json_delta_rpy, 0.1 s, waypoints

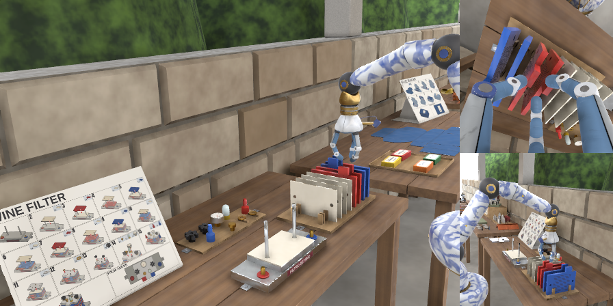R 538 -54 181, 0 0 -100, 0 100 0, 32, tips 0 -24 147, 20 12 147, -21 12 146. Base. Camera -88 1308 630, 62 -73 -28, -77 -64 -5

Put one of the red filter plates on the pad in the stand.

{"arm": {"position": {"x": 0.3, "y": -0.3, "z": -1.7}, "rotation": {"roll": 0.5, "pitch": -0.4, "yaw": -0.3}, "grip": 0.21, "thumb": {"thumb_x": 0.0, "thumb_y": 0.3, "thumb_z": 0.0}, "index": {"index_x": -0.4, "index_y": -0.3, "index_z": -0.9}, "middle": {"middle_x": -0.1, "middle_y": 0.0, "middle_z": 0.0}}, "base": {"forward": -0.4, "left": -0.4, "turn_left": -0.1}}
